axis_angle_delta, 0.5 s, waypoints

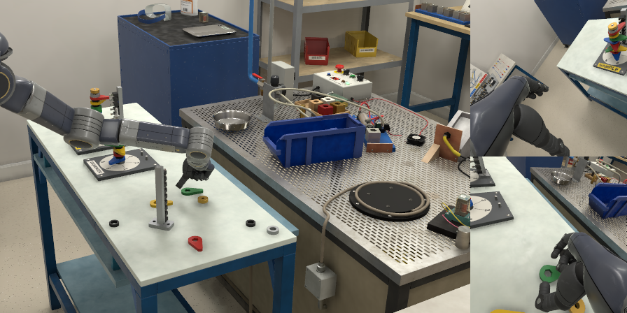R 352 -640 37, 16 38 -91, 92 -39 -1, 28, tips 16 17 106, 16 76 108, 6 43 74, -10 40 66, -21 39 59. L 491 -51 342, 0 0 -100, -100 0 0, 96, tips 15 12 123, 21 -106 124, 4 -106 125, -13 -107 122, -28 -104 102. Base. Camera -1335 -691 886, 91 -5 -41, -5 -100 2

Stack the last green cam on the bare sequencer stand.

right position: -0.2 -0.3 -0.9; rotation: -0.19 0.02 0.98 1.8; gripper: 2.8; thumb: 0.0 -0.1 0.0; index: 0.0 0.0 -0.1; middle: 0.0 0.0 0.0; ring: 0.0 0.0 0.0; little: 0.0 0.0 0.0
left position: 0.0 0.0 0.0
base: 0.0 0.0 0.0
